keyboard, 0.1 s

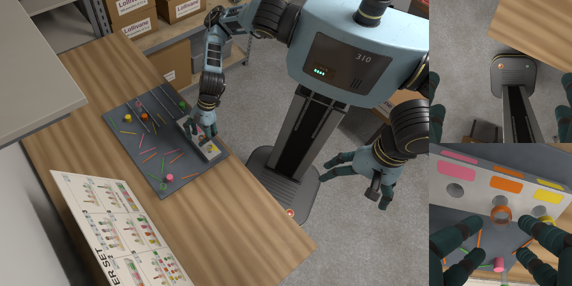R -22 885 573, -17 94 -29, 82 -2 -56, 32, tips 19 -24 131, 19 24 131, -19 24 131, -19 -24 131. L 333 594 270, 0 100 0, -88 0 47, 112, tips 19 66 131, 19 -66 131, -19 -66 131, -19 66 131. Base. Camera 965, 3 85 53, 100 -4 0

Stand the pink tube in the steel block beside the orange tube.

R> r3 w1 x1
